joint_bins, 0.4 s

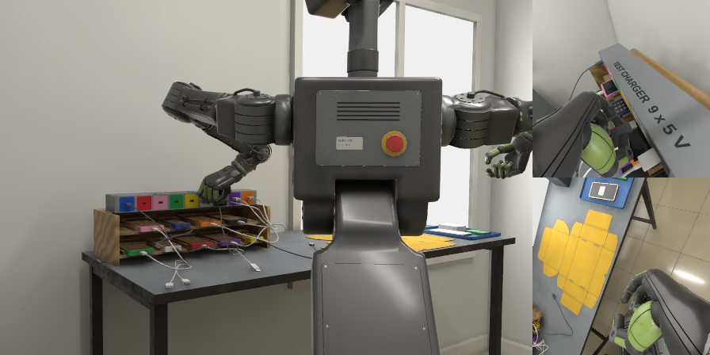R joints 117 79 -115 76 -51 77 -120, 471 -420 265, -3 91 -42, 55 -33 -77, 8, tips 17 30 107, 18 64 108, 6 44 74, -10 40 66, -21 39 59. L joints 107 44 -126 97 -104 104 -1, 478 387 146, 27 25 -93, 54 -84 -7, 3, tips 19 -33 106, 18 -58 108, 6 -45 63, -11 -43 56, -22 -42 51. Torso joints 418. Base. Camera -1056 143 303, 100 5 -5, 5 -100 1

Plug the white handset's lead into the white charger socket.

128 128 128 128 128 128 128 23 128 128 128 128 128 128 128 128 128 128 128 128 128 128 128 127 126 129 121 132 129 123 0 128 128 128 128 128 128 128 128 128 128 128 128 128 128 128 128 128 128 128
